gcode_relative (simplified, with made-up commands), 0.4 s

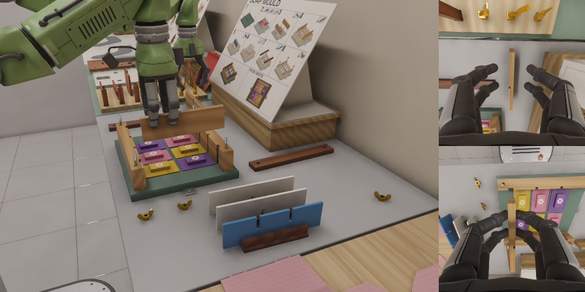R 383 -127 152, 1 0 -100, 1 100 0, 5, tips 19 -10 146, 18 11 146, -18 11 146, -18 -11 146. L 573 287 86, 0 0 -100, 100 0 0, 48, tips 18 32 146, 18 -32 146, -18 -32 147, -18 32 147. Base. Camera 256 -749 407, 33 83 -45, 93 -38 -1

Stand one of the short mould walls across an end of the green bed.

T1 G91 G1 X-8.5 Y-1.7 Z-26.2 A0.0 B0.4 C0.0 S0.0
T2 G91 G1 X0.3 Y-0.2 Z-0.2
